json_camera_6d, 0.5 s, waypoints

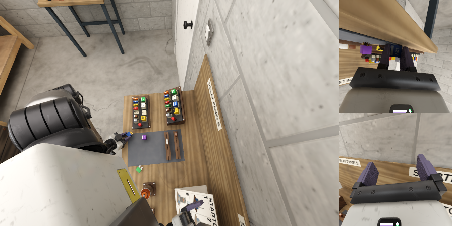R 117 340 418, 83 -52 -20, 38 79 -48, 94. L -283 155 888, 53 -28 80, -72 -65 25, 26. Base. Head 56 69. Camera 906, 0 -36 -93
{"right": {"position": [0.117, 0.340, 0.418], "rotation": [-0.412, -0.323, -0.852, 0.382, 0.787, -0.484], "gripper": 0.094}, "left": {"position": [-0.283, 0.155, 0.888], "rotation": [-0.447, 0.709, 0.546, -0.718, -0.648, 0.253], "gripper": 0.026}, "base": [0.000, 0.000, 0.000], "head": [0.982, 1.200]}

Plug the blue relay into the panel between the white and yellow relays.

{"right": {"position": [0.117, 0.340, 0.418], "rotation": [-0.412, -0.323, -0.852, 0.382, 0.787, -0.484], "gripper": 0.094}, "left": {"position": [-0.264, 0.102, 0.828], "rotation": [-0.744, 0.387, 0.544, -0.489, -0.871, -0.048], "gripper": 0.019}, "base": [0.000, 0.000, 0.000], "head": [0.980, 1.200]}
